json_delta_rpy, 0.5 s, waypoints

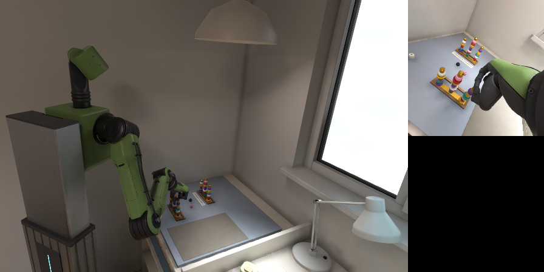R 333 -280 883, 7 5 -100, 87 -48 3, 0, tips 18 40 104, 21 50 106, 6 45 63, -10 43 56. Base. Camera -619 -779 1624, 87 35 -33, 40 -92 7

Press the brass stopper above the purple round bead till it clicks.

{"arm": {"position": {"x": 2.2, "y": -0.7, "z": 3.6}, "rotation": {"roll": -0.1, "pitch": 0.7, "yaw": -1.0}, "grip": 0.01, "thumb": {"thumb_x": 0.7, "thumb_y": 7.0, "thumb_z": -1.3}, "index": {"index_x": -0.3, "index_y": -5.3, "index_z": -1.1}, "middle": {"middle_x": 0.0, "middle_y": 0.2, "middle_z": -0.2}, "ring": {"ring_x": 0.0, "ring_y": 0.2, "ring_z": -0.2}}}
